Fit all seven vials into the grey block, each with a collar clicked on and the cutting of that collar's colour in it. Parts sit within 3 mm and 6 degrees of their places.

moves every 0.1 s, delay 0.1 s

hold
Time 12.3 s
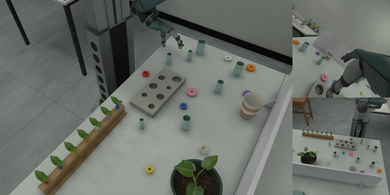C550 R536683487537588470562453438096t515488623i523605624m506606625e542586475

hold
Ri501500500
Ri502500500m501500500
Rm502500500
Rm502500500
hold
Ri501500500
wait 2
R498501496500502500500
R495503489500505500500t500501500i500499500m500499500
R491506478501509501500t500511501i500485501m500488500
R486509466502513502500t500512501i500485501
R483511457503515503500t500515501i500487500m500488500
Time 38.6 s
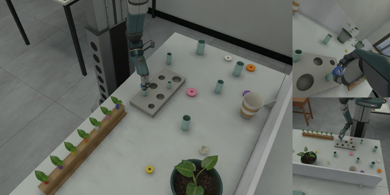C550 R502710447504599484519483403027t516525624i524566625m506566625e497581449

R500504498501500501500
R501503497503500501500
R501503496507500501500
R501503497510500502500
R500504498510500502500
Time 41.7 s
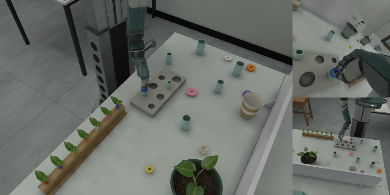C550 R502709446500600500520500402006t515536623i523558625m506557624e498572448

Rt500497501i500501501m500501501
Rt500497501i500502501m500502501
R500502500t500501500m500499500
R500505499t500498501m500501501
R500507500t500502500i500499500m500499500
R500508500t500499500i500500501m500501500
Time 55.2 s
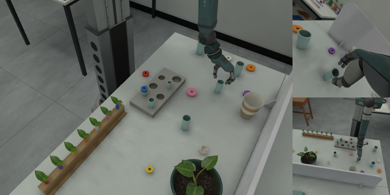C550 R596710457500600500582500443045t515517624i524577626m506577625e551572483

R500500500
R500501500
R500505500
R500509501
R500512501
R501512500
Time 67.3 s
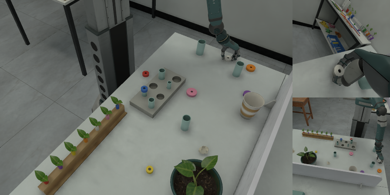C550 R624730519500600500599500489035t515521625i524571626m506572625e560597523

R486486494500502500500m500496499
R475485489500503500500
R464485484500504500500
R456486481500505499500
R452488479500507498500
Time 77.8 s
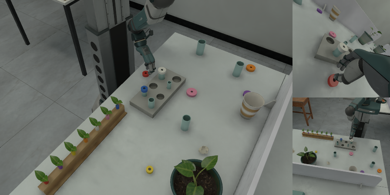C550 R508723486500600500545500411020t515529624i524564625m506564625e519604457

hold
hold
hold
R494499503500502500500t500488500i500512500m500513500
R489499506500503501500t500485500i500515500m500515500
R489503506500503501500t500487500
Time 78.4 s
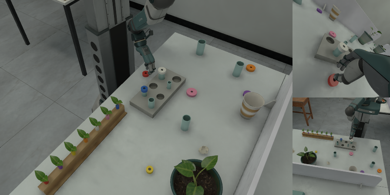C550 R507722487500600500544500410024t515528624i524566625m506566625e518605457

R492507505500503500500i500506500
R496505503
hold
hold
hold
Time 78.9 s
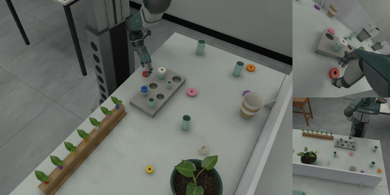C550 R504724489500600500541500409049t515515624i524579625m506579625e514609456

R500504500
R500507499
R500510499
R500512500
R500512501
R500510500
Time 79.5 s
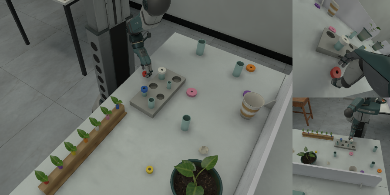C550 R504728489500600500541500409049t515514624i524579625m506579625e514612457

R500506500
hold
hold
Rt500506500i500495500m500496500
hold
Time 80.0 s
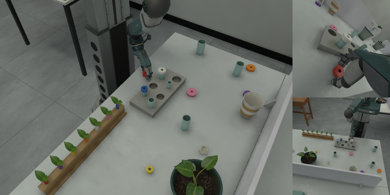C550 R504731489500600500541500409049t515515624i524579625m506579625e514614458

Ri500495500m500496500
Rt500504500i500495500m500496500
Rt500504500i500495500m500496500
Rt500504500i500496500m500496500
Rt500504500i500496500m500496500
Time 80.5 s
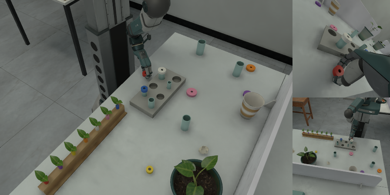C550 R504731489500600500541500409035t515522624i524571625m506572625e514614458

Rt500499500i500501500m500496500
Rt500501500i500499500m500501500
Rt500505499i500498500m500499500
Rt500510498i499496499m500498499
Rt500508498
R500499500i499496499m500496499
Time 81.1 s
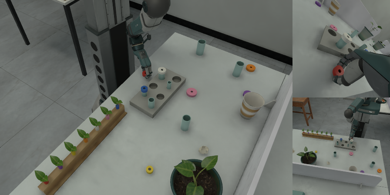C550 R504731489500600500541500409032t515523624i524569626m506571625e514614458

R500491500t501507499
R500481498
R501469492499501500500
R502461484499503499500
R503461472498504499500i500496499
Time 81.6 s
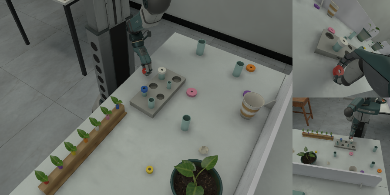C550 R504723487500600499540499409031t515523624i523569625m506570625e514607455

R504468461497505499500
R504478453496506499500
R504486449495505498500
R505491447495505498500
R505494447495504499500
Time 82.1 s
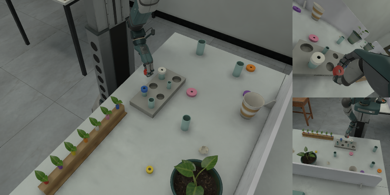C550 R506708466502600493532493405031t515523624i524569625m506570625e508583451

R505495447495503499500
R505496448496503499500
R505497451497503499500
R504498456
R503501469499501500500
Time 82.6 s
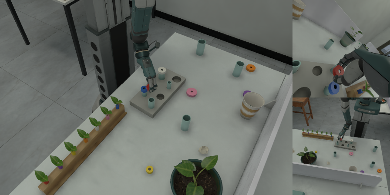C550 R509706438504599486526486404031t515523624i524569625m506570625e502572450

R502504480499501500500
R500503491
R500501497
hold
hold
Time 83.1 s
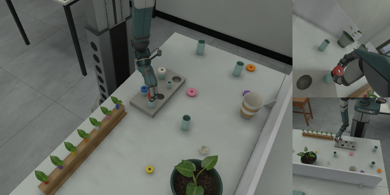C550 R510707428504599485524485404031t515523624i524569625m506570625e501572450

R499505502
R499510503
R499511502
R500508500
R501505498501500500500
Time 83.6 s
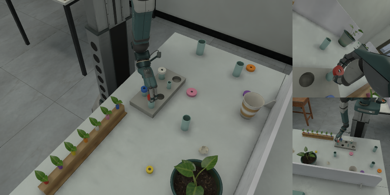C550 R510710429503599485524484404031t515523624i524569625m506570625e501575449

R501503497503500501500
R501502496507500502500
R500503497509500502500
R500504498509500502500
R500505500507500502500t501506499i500497500m500497499
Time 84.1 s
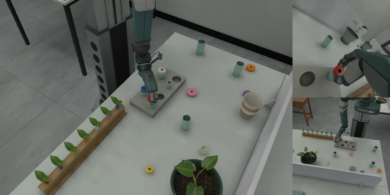C550 R510712428501600495524495403031t515523624i524569625m506570625e501574450

R500505500504500501500t500502500i500499500m500499500
R500503500t500499500i500501500m500501500
Rt500497500i500503500m500503500
Rt500496500i500505500m500505500
hold
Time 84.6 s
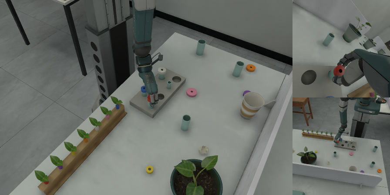C550 R510713428500600500525500403036t516521625i524571625m506572625e501573450

Ri500503500
Ri500502500
R500499500
R500495500
R500490500
R500486501
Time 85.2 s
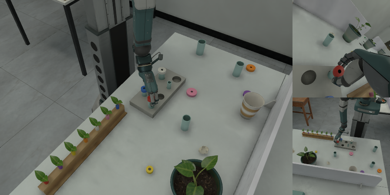C550 R510712428500600500525500403042t515518625i524575625m506575625e501572450

R500487501
R500492500
hold
hold
Rt500507500i499494500m500495500
Rt500513500i499488500m500489500
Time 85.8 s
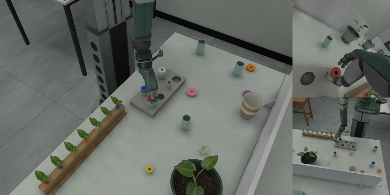C550 R510708428500600500525500403042t515518625i524575625m506575625e501567451

Rt500513500i500488500m500489500
Rt500507500m500492500
Rt500504499i500498500m500499500
Rt499503500i500497500m500496500
Rt500502499i500499500m500499500
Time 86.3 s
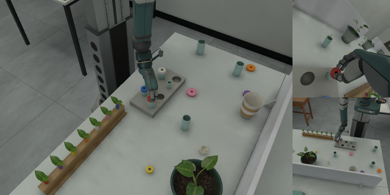C550 R510708428500600500525500403017t516531625i524563625m506564625e501567451

Rt500506498i499497499m500497499
Rt500501500i500499500m500499500
R500503500t500504499i500498499m500498499
R500506500t500505499i500497499m500497499
R500508500t500499500i500501500m500500501
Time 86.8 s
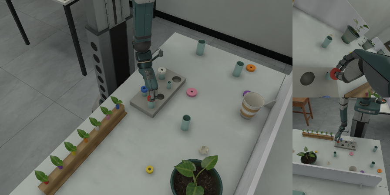C550 R510708428500600500525500403011t515535624i524560625m506562625e501567451

R500509501t500501500i500500501m500499500
R499511503t500501500i500500501
R499513504m500500501
R499516504t500502499i499497499m500499501
R499518504
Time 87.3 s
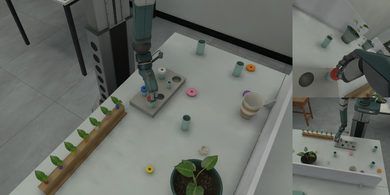C550 R510709427500600498525498403008t516538623i524561625m506561623e501569450

hold
R499516504t500502500m500498501
R499507504t500500501i500498499
R499499504t500497502i500501500m500500502
R500497503t500494502i500502501m500501502
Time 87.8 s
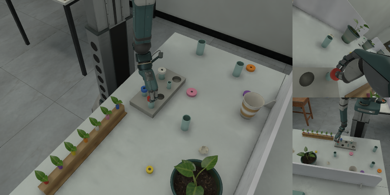C550 R510709428500600499525499403008t515537623i524560625m506560623e501569450

Ri500503501m500503502
Rm500503502
Rm500503502
hold
hold
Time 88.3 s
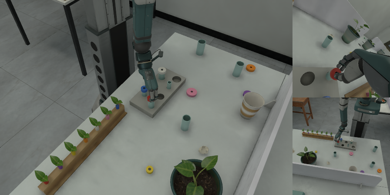C550 R510709428500600500525500403016t515532625i524563626m506562625e501568451

R500499500
R500497501i500499500
R499497502496500499500i500499499
R499499504491499499500m500499500
R499500506489498499500m500499499
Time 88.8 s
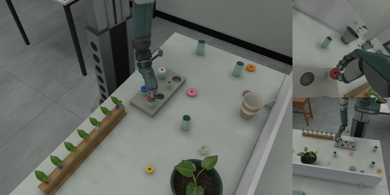C550 R510707429501600496525496403017t515531625i524562625m506564626e501568451

R500500506489498499500
R500500505489499498500
R499500505489499498500t500494500i500506501m500506500
R499501505489498499500t500483500i500517501m500516500
R499501505489498499500i500516500
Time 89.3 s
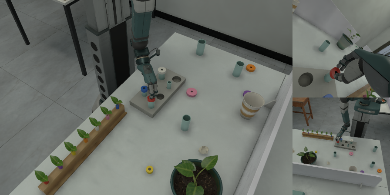C550 R510707431503597476527476407021t515529625i524565625m506565625e501576449

R500500503493499499500
R500500501m500504500
Rt500499500i500501500
hold
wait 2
R500504497503501500500
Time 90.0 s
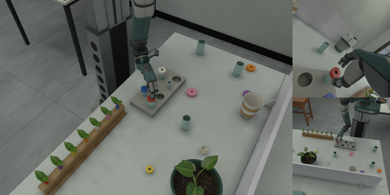C550 R510707431505595468528468410049t515515625i524579625m506579625e502582449

R500508495506502500500
R500509495
R500508497
R501507498
R501506499
